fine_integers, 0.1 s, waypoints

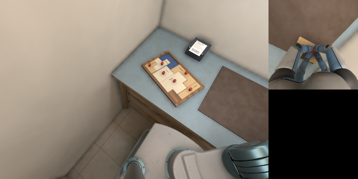R 664 -366 69, 19 17 -97, 98 -8 18, 12, tips 0 -15 157, 15 0 157, 0 16 157, -16 0 156. Base. Camera -9 199 727, 35 25 -90, 58 -81 0
66421,-36581,6944,22716,21251,4095,1156,0,-1483,15657,1487,0,15736,0,1573,15696,-1579,0,15649,0,0,0

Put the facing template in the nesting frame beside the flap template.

65859,-29377,8742,24651,18577,3936,0,0,318,14607,-1465,0,13836,100,-1280,13895,1072,0,13949,10,1,4
